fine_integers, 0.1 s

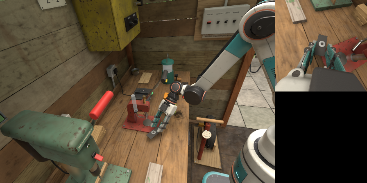R 580 -51 68, 37 56 -74, 83 -56 0, 39. Camera 456 465 728, 31 -74 -59, -95 -30 -13
58005,-5050,6814,-23352,-12471,-9046,3901

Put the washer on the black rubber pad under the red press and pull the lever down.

58137,-9515,6673,-24113,-11595,-9325,3329
